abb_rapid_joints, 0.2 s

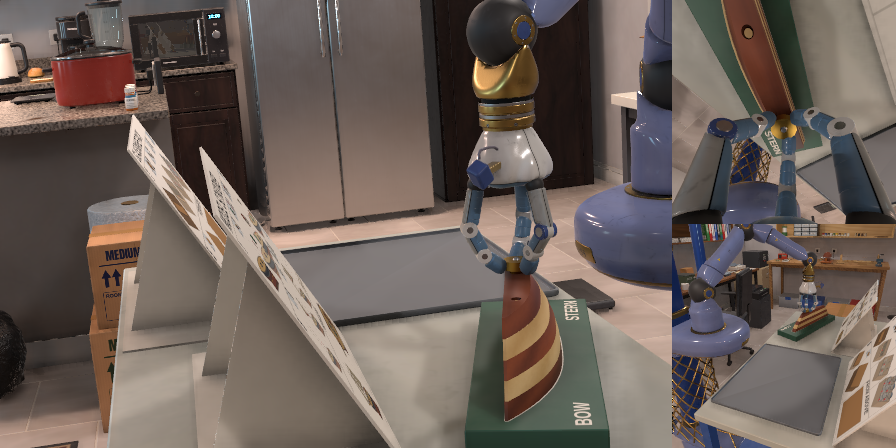R joints -70 40 -40 90 29 61 90, 430 345 128, -1 0 -100, 38 -93 0, 23, tips 0 -19 146, 17 6 145, -14 15 145. Torso joints 532. Base. Camera 779 1428 441, -14 -97 -22, -98 16 -9
MoveAbsJ [-70.3,40.3,-40.5,90.1,28.9,61.0,89.8], vmax, fine, tool0;
g_MoveTo 22.6;
Set_thumb [0.0,-19.1,145.7];
Set_index [17.2,6.5,145.0];
Set_middle [-13.7,15.2,145.4];
Set_torso [532.0];
Set_base [0.0,0.0,0.0];

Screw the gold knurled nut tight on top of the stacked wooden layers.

MoveAbsJ [-71.2,40.4,-41.6,90.4,29.7,61.2,93.9], vmax, fine, tool0;
g_MoveTo 7.6;
Set_thumb [0.0,-4.1,138.5];
Set_index [-4.5,5.5,135.0];
Set_middle [-3.1,-10.5,133.5];
Set_base [-0.1,-0.1,0.0];
